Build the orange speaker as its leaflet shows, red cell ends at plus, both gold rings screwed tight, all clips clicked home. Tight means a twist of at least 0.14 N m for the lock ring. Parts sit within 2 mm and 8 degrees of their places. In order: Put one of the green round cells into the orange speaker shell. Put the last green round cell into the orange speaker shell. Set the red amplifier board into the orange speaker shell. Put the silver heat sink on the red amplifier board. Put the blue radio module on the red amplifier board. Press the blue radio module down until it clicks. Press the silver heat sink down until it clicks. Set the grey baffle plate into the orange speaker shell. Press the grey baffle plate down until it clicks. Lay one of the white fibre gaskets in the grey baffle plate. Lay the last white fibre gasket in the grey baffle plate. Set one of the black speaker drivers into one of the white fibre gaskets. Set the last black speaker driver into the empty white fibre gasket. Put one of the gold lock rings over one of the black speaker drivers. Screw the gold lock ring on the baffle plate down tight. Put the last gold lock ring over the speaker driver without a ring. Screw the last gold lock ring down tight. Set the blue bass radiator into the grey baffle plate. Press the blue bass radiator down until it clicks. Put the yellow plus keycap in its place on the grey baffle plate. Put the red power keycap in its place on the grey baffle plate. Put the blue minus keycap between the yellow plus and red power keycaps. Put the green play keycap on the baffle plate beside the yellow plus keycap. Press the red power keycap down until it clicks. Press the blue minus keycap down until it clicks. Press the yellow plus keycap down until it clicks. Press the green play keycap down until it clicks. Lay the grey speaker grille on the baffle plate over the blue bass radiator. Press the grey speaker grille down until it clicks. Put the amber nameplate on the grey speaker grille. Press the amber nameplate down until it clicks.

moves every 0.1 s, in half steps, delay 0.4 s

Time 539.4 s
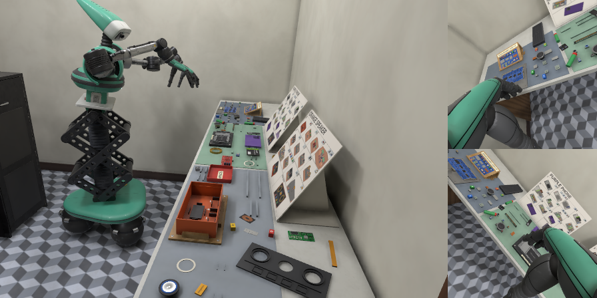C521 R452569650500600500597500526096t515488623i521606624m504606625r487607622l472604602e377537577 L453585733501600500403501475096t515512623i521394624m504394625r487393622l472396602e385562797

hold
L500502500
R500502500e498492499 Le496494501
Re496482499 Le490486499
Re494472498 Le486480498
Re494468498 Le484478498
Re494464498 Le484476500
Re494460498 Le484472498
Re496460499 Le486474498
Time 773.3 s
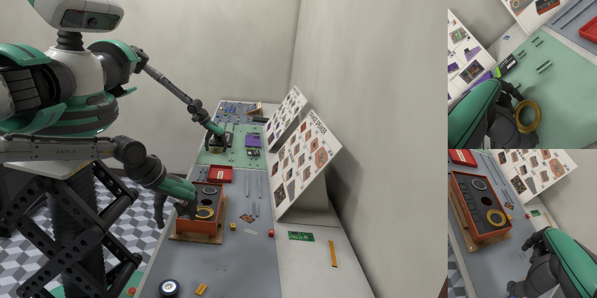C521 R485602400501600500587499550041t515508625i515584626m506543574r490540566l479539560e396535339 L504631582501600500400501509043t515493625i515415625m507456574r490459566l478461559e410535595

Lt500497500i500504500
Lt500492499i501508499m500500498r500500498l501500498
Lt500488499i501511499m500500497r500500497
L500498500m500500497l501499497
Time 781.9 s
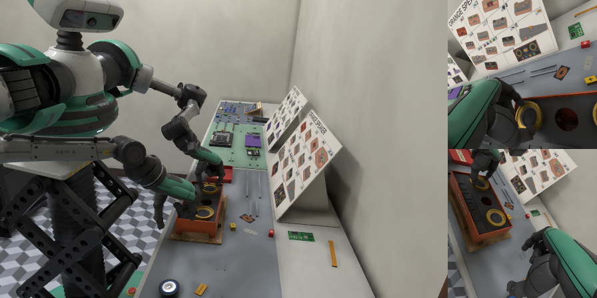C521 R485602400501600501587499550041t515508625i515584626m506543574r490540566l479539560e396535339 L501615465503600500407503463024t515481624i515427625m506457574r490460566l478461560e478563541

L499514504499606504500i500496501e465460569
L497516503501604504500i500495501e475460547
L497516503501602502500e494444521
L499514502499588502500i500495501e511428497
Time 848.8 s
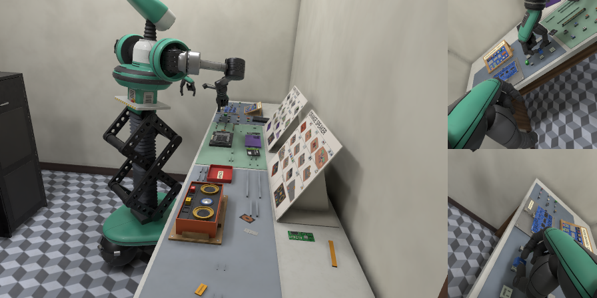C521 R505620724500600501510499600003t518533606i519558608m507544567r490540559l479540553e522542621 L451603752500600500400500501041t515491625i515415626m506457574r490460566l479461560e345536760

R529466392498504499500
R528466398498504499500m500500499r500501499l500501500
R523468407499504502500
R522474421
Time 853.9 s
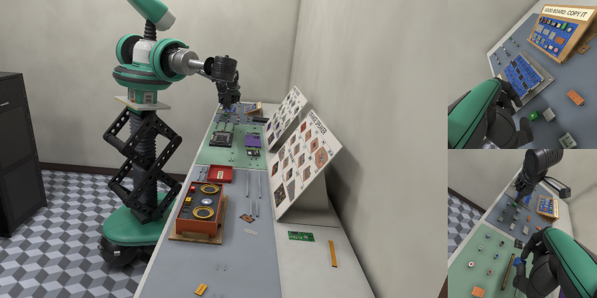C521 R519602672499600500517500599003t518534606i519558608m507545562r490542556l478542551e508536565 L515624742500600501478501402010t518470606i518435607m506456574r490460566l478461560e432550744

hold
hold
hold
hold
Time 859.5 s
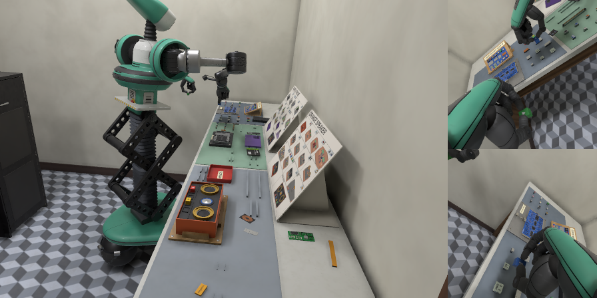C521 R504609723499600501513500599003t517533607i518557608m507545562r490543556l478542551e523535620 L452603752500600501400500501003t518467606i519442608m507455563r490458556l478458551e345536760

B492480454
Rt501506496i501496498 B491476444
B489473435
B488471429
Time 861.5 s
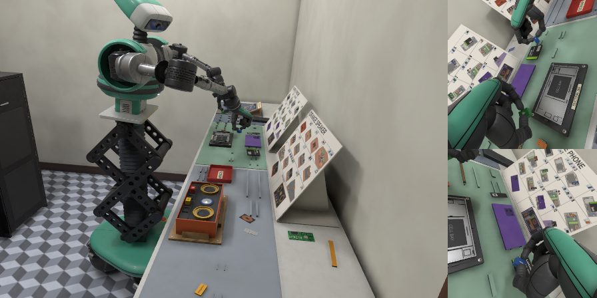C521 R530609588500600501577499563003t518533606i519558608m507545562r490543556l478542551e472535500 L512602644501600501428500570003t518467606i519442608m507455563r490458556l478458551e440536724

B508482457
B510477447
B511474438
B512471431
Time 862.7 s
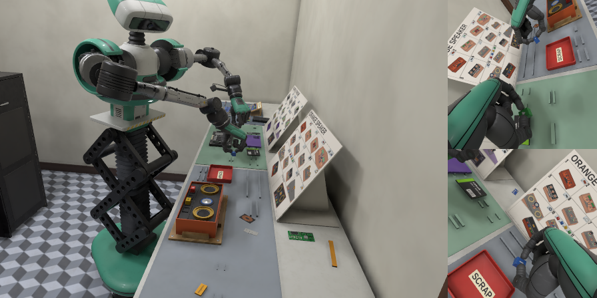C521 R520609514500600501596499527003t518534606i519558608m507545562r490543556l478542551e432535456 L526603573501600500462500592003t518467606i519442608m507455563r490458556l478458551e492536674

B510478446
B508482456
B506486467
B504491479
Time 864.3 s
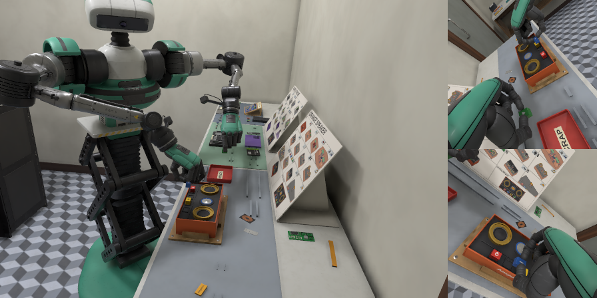C521 R486610454501600500599499490003t518534606i519558608m507545562r490543556l478542551e383536433 L513603507501600500498500600003t518467606i519442608m507455563r490458556l478458551e518536614

Rt500504498i501494496
R498500499
hold
hold
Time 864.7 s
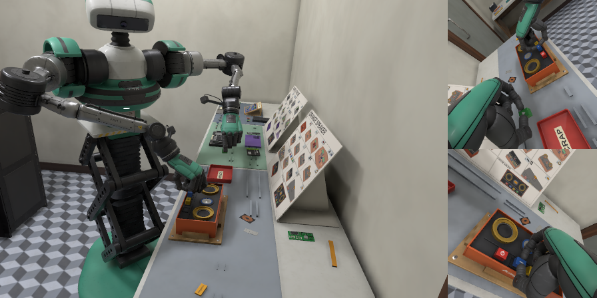C521 R487617455500600501599500488003t518534606i519558608m507545562r490543556l478542551e386540434 L513603507501600500498500600003t518467606i519442608m507455563r490458556l478458551e518536614

hold
hold
hold
R500502500503502505500
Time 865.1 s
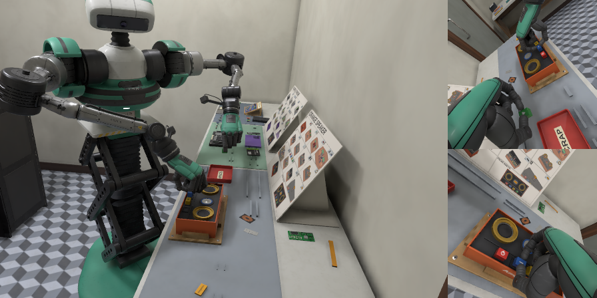C521 R487617455500600501599500488003t518533607i519558608m507545562r490543556l478542551e386540434 L513603507501600500498500600003t518467606i519442608m507455563r490458556l478458551e518536614

R500504500506502508500
R502506501504502507500
R502508501
hold
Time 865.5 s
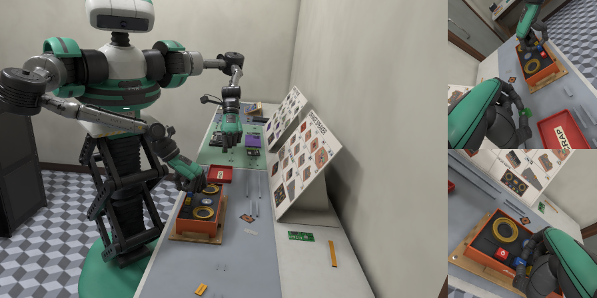C521 R487617455500600501599500488003t518533607i519558608m507545562r490543556l478542551e386540434 L513603507501600500498500600003t518467606i519442608m507455563r490458556l478458551e518536614

Ri501495498
hold
hold
Rt500502499i500498499
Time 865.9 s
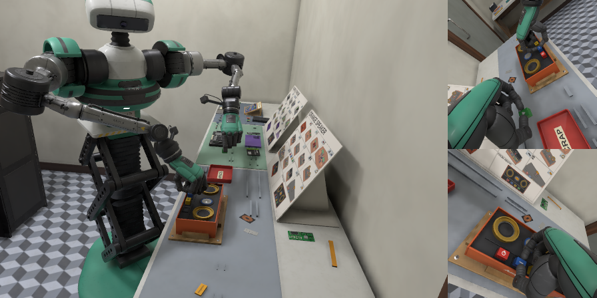C521 R487618455496600503599504486003t518533607i519558607m507545562r490543556l478542551e388540434 L513603507501600500498500600003t518467606i519442608m507455563r490458556l478458551e518536614

Rt500499500i500500499 Li500504499r500499500
Ri500501500
Rt500498500i500502500
Rt500497500i499503500
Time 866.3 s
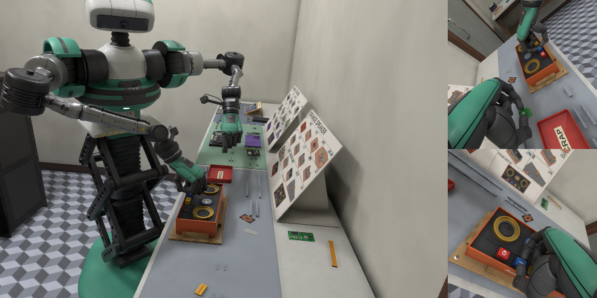C521 R487619455496600503599504486003t518533607i519558608m507545562r490543556l478542551e388540434 L513603507501600500498500600003t518467606i519442608m507455563r490458556l478458551e518536614

Ri499505500m500499505r500498504l501498503
Rm500499506r500499504l500499503
Rm500501507r500498507l501498505
R500490500m499500506l500499503
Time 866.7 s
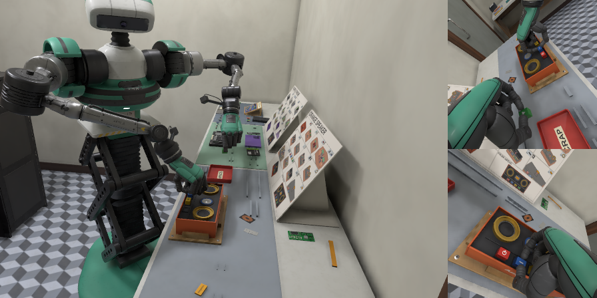C521 R487619455496600503599504486005t518532607i519558607m507545562r490543556l478542551e388540434 L513603507501600500498500600003t517466606i518441609m507455563r490457556l478458551e518536614

R500474500i500501500m499500505r500500504l500500502
R500458500m500499504r500500502l500500502e494474498
R499448502m500500502r500500502e492468498
R499456502r500500502
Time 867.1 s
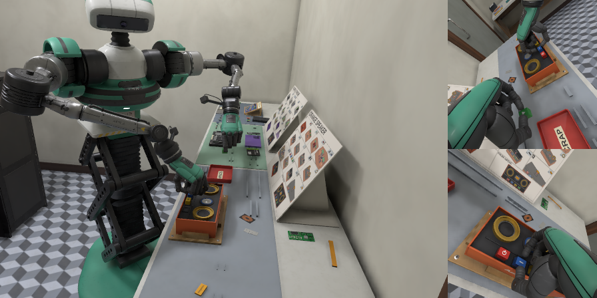C521 R487619455496600503599504486009t518529607i518563607m507544568r490541560l478540554e388540434 L513603507501600500498500600003t517466606i518441609m507455563r490457556l478458551e518536614

Rm500500501r500500502l500500501
R500494500l500500501
Lt501496498i501505497
hold
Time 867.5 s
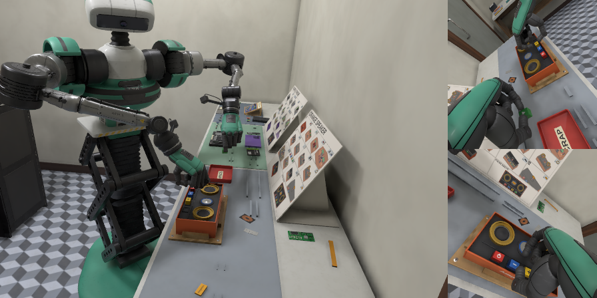C521 R487611455496600503599504486010t518529607i518564608m506544573r490541564l478540557e387536434 L513602507501600500498500600003t517466606i518441609m507455563r490457556l478458551e518535614

Rl501500501
R492500498 L499494498500498500500
R458496486499500498500l501499501 L493472479500488500500
R420490474 L483454456500474500500
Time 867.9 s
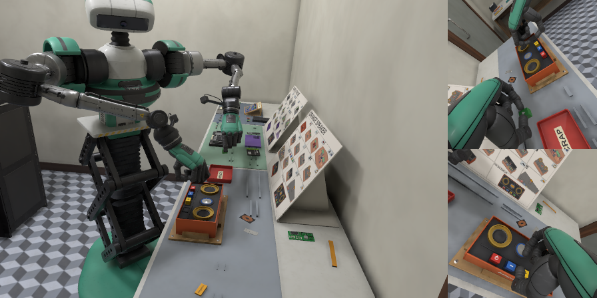C521 R487608455496600503599504486010t518529607i518564608m506544574r490541566l478540559e386535434 L513603507501600500498500600003t517466606i518441609m507455563r490457556l478458551e518535614

R394486465 L470462428502456499500e536484412
R384486462499500498500e373492503 L460482404502442499500
R380488461499500498500e365496515 L457496391500434500500
R382488462e366498528 L460498388498432499500
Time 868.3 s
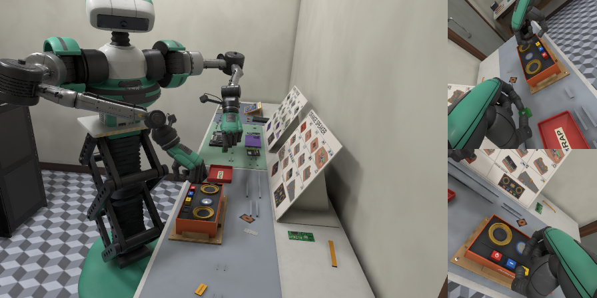C521 R484608454496600503599504486010t518529607i518564608m506544574r490541566l479539560e383535433 L512601506501600500495500600003t518466606i518442608m507455563r490457556l478458551e519535613

R385490465500500500500e371504539 L458500389498432499500
R393486467499500498500 L458498389498432499500
R408490473 L455500390499432498500
R429492479 L455500390501432498500
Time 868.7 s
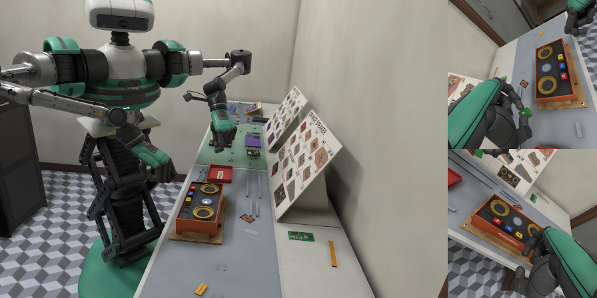C521 R461605446499600501599501486010t518529607i518564608m506544574r490541566l479539560e357533434 L505595488501600501458499591003t518466606i518442608m507455563r490457556l478458551e527531588

R460496487 L457500391500434500500
L459506393498436499500
L463532407498442499500
L471560426500454500500
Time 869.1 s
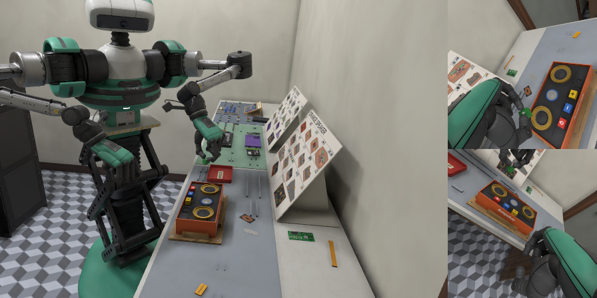C521 R441603440501600500599499486010t518529607i518564608m506544574r490541566l479539560e332535444 L498595467500600500424500565003t518466606i518442608m507455563r490457556l478458551e522531551

L484580458501474498500e430566454
L495584486499490498500e464574486
L502574501e486568505
L505556504e492550506
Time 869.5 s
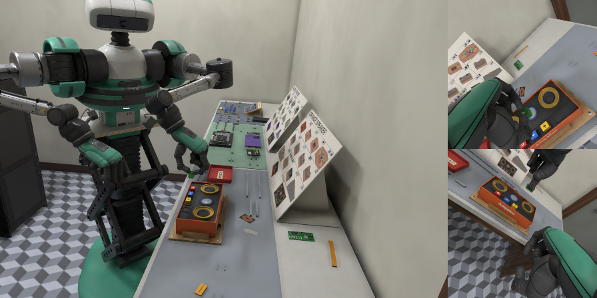C521 R434602438501600500599499486010t518529607i518564608m506544574r490541566l479539560e327536447 L488596445501600500403501523003t518466606i518442608m507455563r490457556l478458551e502537523

L501532502e496528505
hold
hold
L502500501
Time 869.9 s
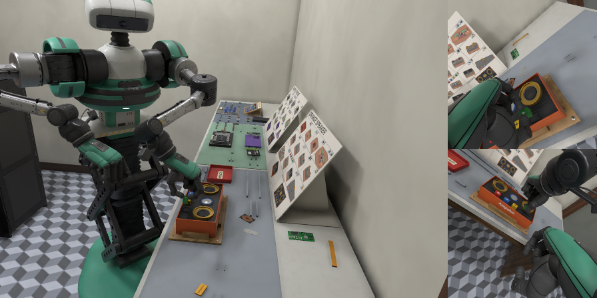C521 R434602438500600500599500486010t518529607i518564608m506544574r490541566l479539560e327536447 L485613437501600500400501506003t518466606i518442608m507455563r490457556l478458551e491550517

L502500501
L500502500500504500500
L499504502498508499500
L499506502
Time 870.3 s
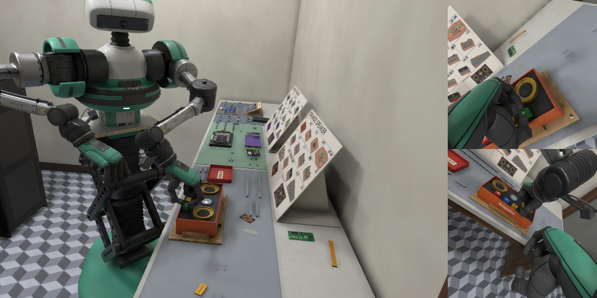C521 R434602438501600500599500486010t518529607i518564608m506544574r490541566l479539560e327536447 L485618437501600500400501507003t518466606i518442608m507455563r490457556l478458551e490554518

L500506500
L500504500
L500502500
hold
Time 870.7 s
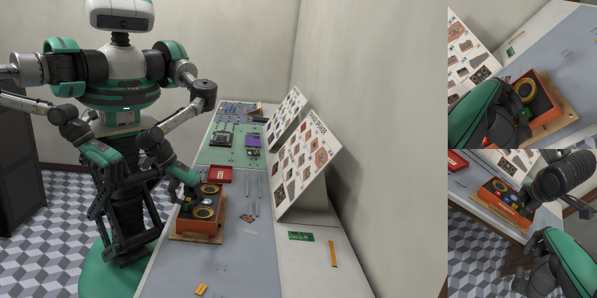C521 R434602438500600500599500486010t518529607i518564608m506544574r490541566l479539560e327536447 L485618437501600499400501509003t518466606i518442608m507455563r490457556l478458551e491554518

Lt499496498i501505497
Lt499497499i501504498
Lt500499499i500501499
Lt500501500i500499500
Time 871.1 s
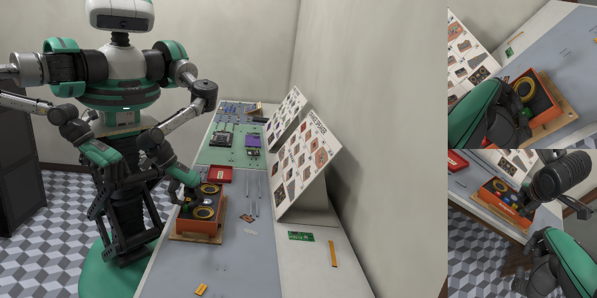C521 R434602438501600500599500486010t518529607i518564608m506544574r490541566l479539560e327536447 L485619437501600499401502510003t518466606i518442608m507455563r490457556l478458551e491555518

Li500498500
Lt500503500
Lt500503500i499497500
Lt500504500i499495500m500500501r500500501l500500501
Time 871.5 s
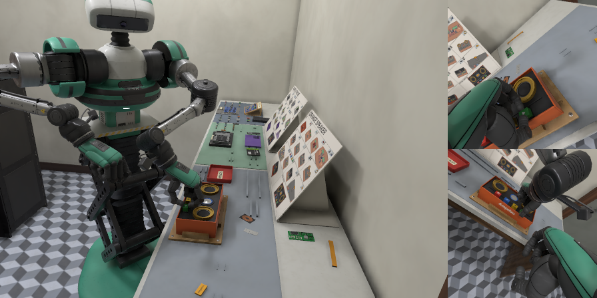C521 R434602438501600500599500486010t518529607i518564608m506544574r490541566l479539560e327536447 L485619437501600499401502510003t518467606i518442608m507455563r490457556l478458551e491555518

Lt500501500i499496500m500501505r500500503l500502504
L500494500m500502507r500501503l500501503
L500476500m500501507r500502507l501502505
L500458506m500500506r500501504l501500503
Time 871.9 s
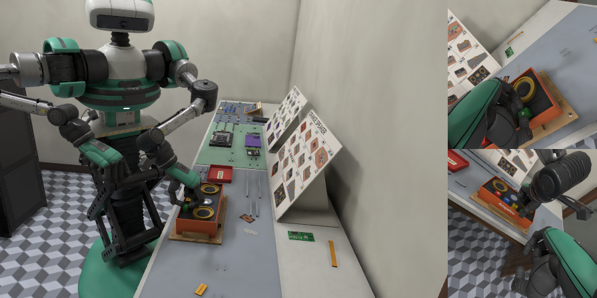C521 R434602438500600500599500486010t518529607i518564608m506544574r490541566l479539560e327536447 L485619437501600499401501510007t518469606i518440608m507455563r490457556l478458551e491555518

L498456537499500489500m500499504r500500504l500500503
L497466572499500479500r500500502l500500502
L495478594500500471500r500500502e547490534
L496488598500500469500m500500501l501500501e539492531
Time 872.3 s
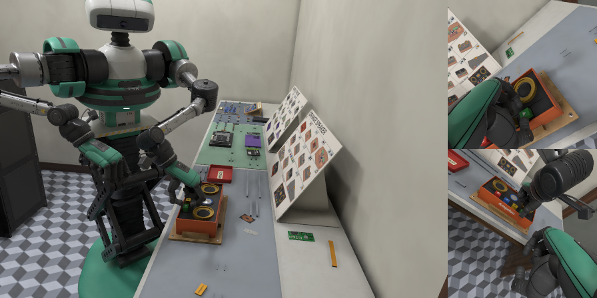C521 R434602438500600500599500486010t518529607i518564608m506544574r490541566l479539560e327536447 L485617437501600499401502510009t518470606i518436608m506457570r490459560l478460554e492554518

L497494588500500471500r500500502l501500501e529496524
L497494572500498477500r500501501e519486514
L499496543501498488500r500501501e509484505
L500498516l500501501e502490501
